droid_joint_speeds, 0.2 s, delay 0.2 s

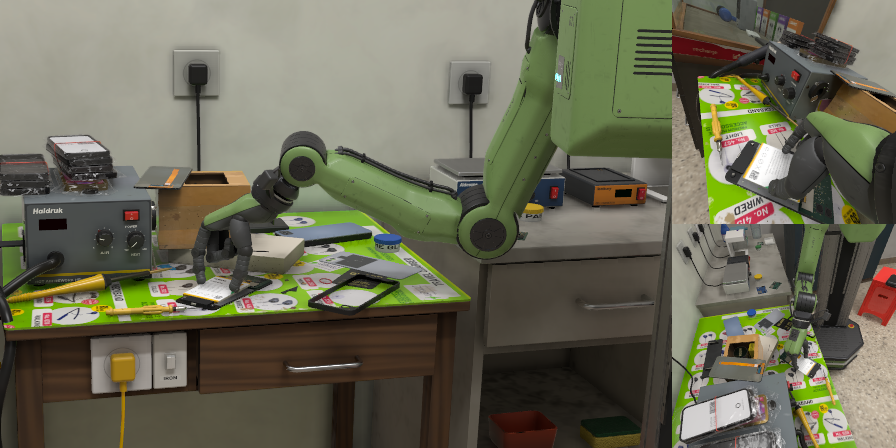R joints 13 11 101 -76 39, 565 -232 23, 13 20 -97, 84 -54 0, 28, tips 15 18 125, 16 78 126, 6 44 63, -10 42 56. Torso joints 597. Camera 461 1363 527, -4 -97 -25, -100 3 3

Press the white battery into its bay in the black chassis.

[-0.02, 0.00, -0.02, 0.05, 0.00, 0.87, 0.000, 0.000, 0.000, 0.000, 0.000, 0.000, 0.000, 0.000, 0.000, 0.000, 0.000, 0.000, 0.000]
